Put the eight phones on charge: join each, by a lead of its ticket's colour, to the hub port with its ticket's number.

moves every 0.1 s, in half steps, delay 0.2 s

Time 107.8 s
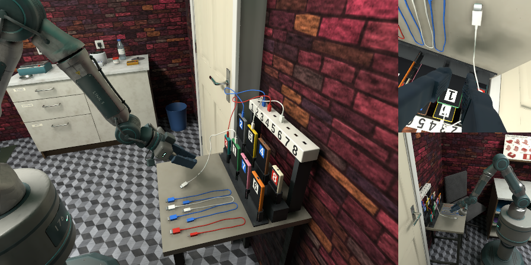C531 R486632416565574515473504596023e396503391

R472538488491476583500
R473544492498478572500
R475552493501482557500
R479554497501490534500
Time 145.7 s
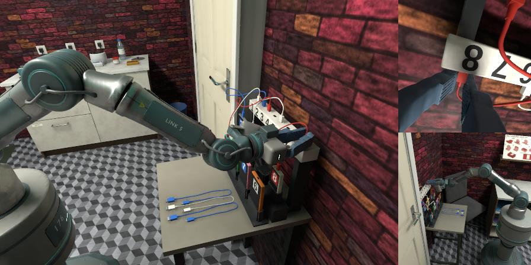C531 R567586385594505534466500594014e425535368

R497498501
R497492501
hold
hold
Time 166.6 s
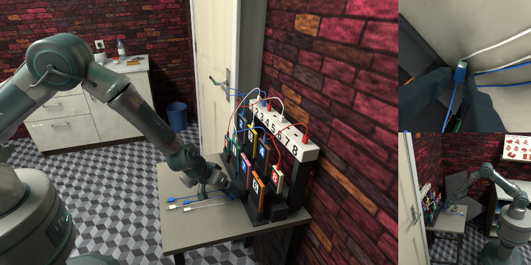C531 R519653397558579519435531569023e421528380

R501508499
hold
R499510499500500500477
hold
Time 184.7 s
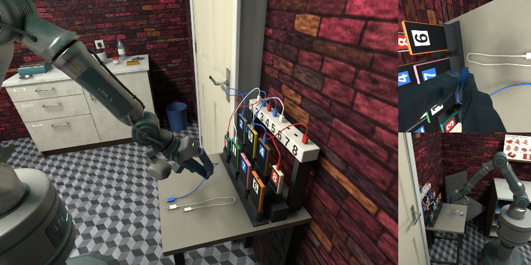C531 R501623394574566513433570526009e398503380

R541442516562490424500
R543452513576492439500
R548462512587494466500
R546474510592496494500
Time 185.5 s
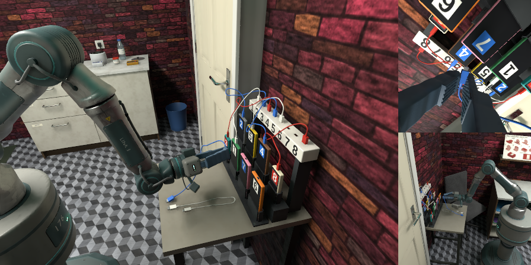C531 R518608400593496537466530589009e419524375

R559502513535500514500
R549504512
R526502505
hold
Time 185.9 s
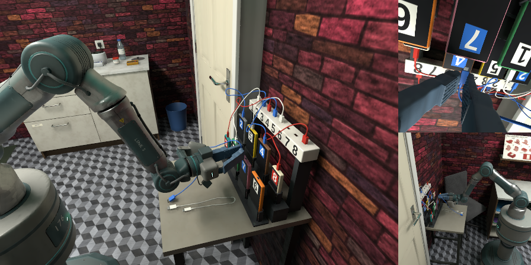C531 R530609402593496537463499593009e422529376

R498496499
hold
hold
hold
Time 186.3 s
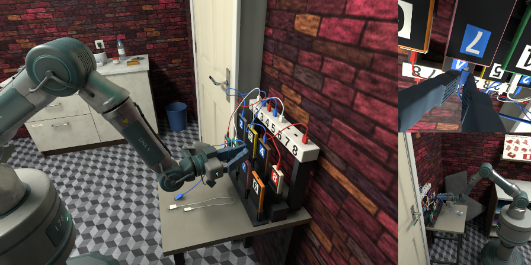C531 R531609402593496537463500593009e423530376

hold
hold
hold
hold
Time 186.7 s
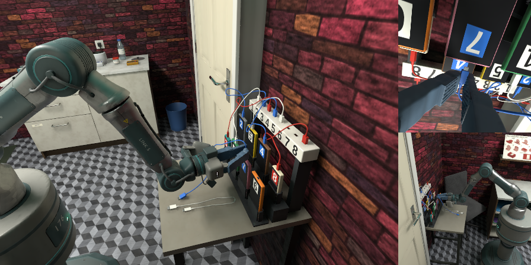C531 R531609402593496537463500593009e423530376

hold
R499500502501496498500
R503502503501494496500
R504504501501496496500
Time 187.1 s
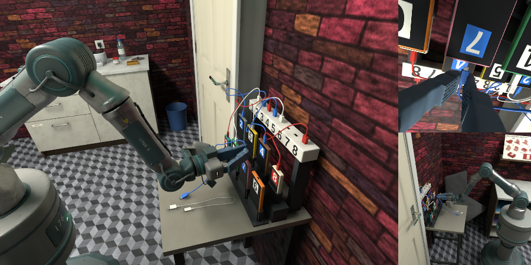C531 R531609402593496537463500593009e423530376

hold
R497502501
R497502501
R497506501
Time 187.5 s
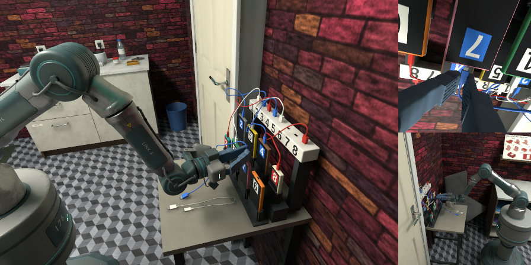C531 R532611402592494539461500592009e424532376

R497510501
R497514501
R497520501
R497526501
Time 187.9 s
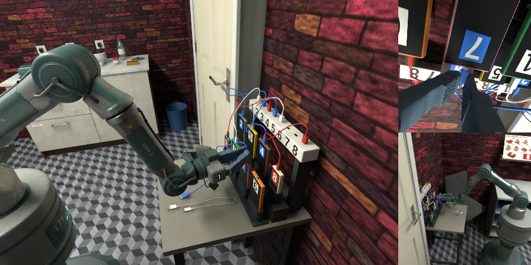C531 R532611403592493539461500592009e425533376

R496530500
R496530500
hold
R496514500
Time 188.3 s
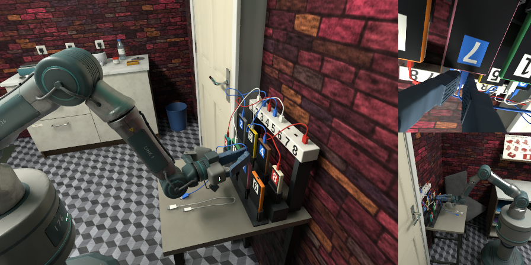C531 R532613403592492539461501592009e426535376

R496508500
R496504500
R496502500
hold
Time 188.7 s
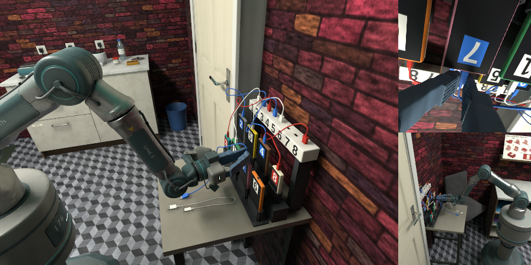C531 R532613403592493539461500592009e426535376

hold
R496500500
R497498501500500500510
R498496499
hold
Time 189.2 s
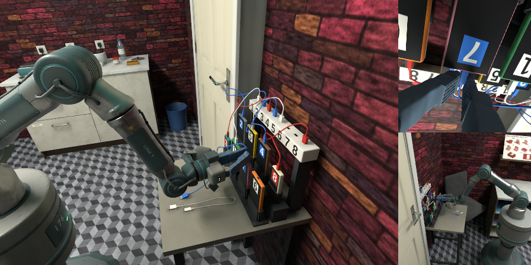C531 R532613403592494539461500592009e425534376

hold
R494498500
R475496492
R451496483
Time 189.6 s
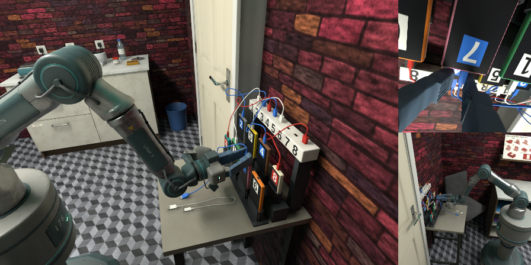C531 R532613403592494539461500592019e425534376

R421494471
R402498470499502504504
R392516485494508521500
R391534509487514540500
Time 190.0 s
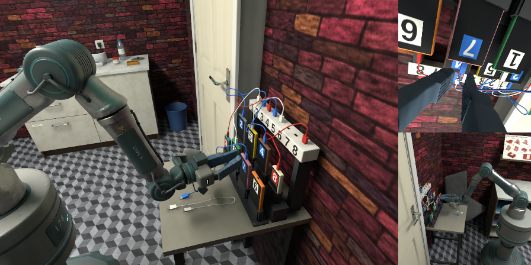C531 R518613398592495539461500592019e422528373

R396546530482518551500
R405550535483520553500
R424544530486518546500
R445530521488514536500
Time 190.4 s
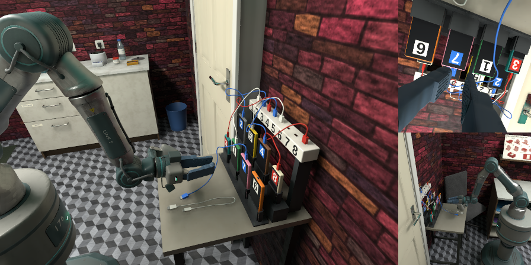C531 R500620400593522529470499596023e413517377

R471516510493508521500
hold
hold
R498496500
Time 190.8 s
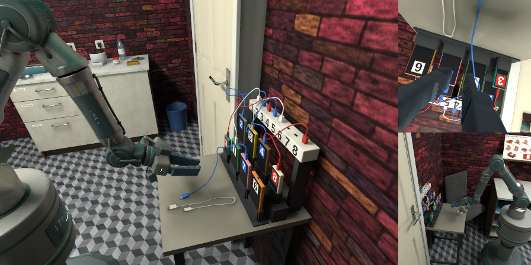C531 R491625404589542519479500598023e403508386

hold
R495500497491496504510
R492506490475490511500
R488512481456480521500
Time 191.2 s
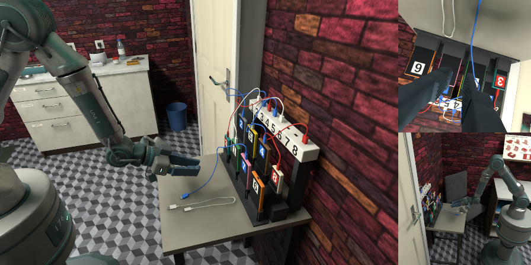C531 R491626404588544519478501598026e403508385

R483518474443470531500
R478522469435462538500
R475524466433456544500
R477522467435450545500
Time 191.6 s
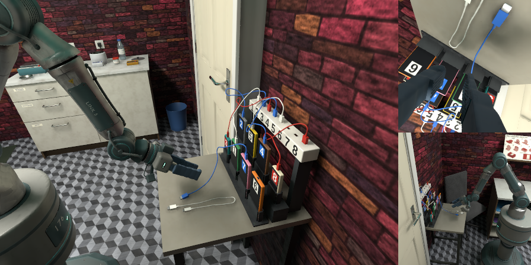C531 R489629400577561516462525589033e399504383

R475522468442444548500
R473522467450440549500
R473520466461440547500
R474518467470442545500
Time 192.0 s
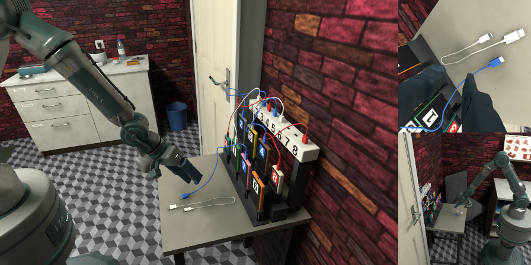C531 R484634393546589506421538547033e396502381

R474518470475438548500
R474524469479432552500
R472536467486440548500
R471552466493454539500
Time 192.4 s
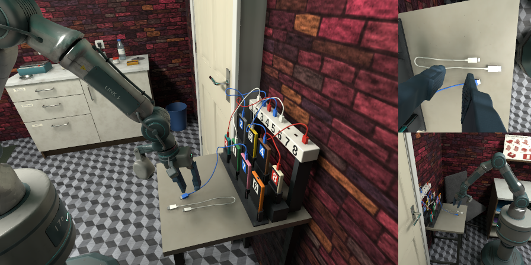C531 R480638387518598502402517509033e400505380

R479558475497474522500
R488556486
R495536497
hold
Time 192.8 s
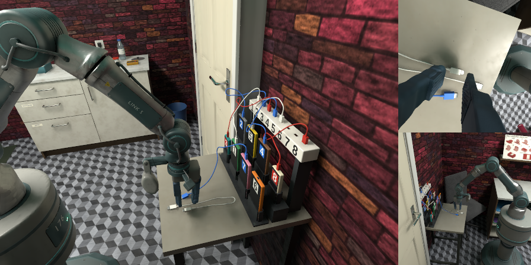C531 R476649381494600499402494480033e413516378

hold
hold
R500508502500498500500
R500518502
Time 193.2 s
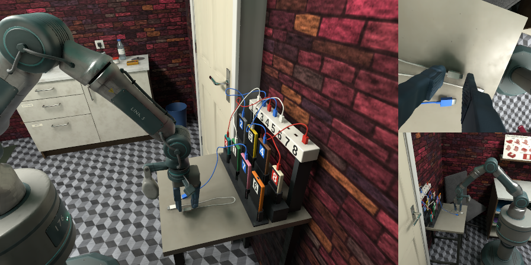C531 R475651381495600499402495480033e413517378

R500522502500498500500
R500516502
R498512502
R498508500
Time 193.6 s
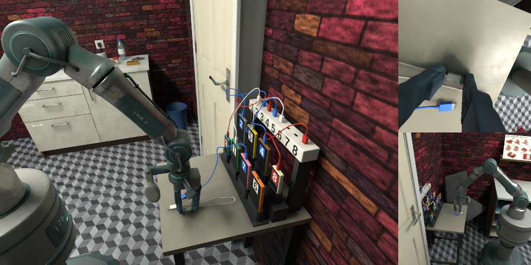C531 R476655382495600499402494479033e415519378

R498506500
R498504500500500500491
hold
R498504500500500502500
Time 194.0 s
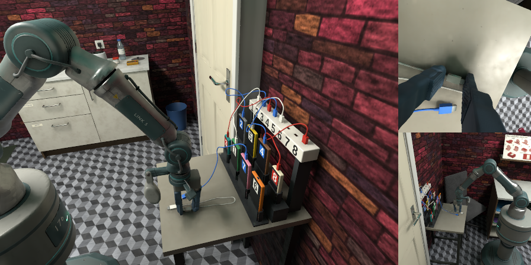C531 R476656382495600499402495479033e416520378

hold
R496504499
hold
R496500501500502500500
